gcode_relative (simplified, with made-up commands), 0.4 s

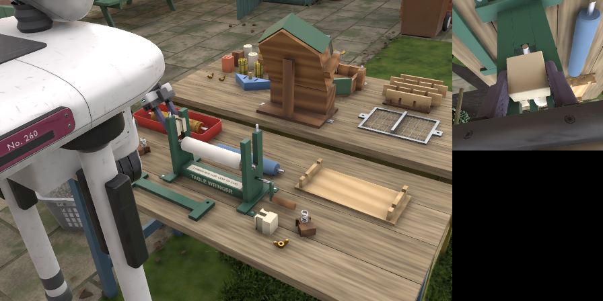R 707 255 965, -2 -50 -86, 100 -4 0, 43. Base. Camera -217 -623 1636, 69 49 -53, 55 -83 -6

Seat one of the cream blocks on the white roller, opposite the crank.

G91 G1 X-0.1 Y0.1 Z-29.1 A0.0 B0.0 C0.0 S33.4
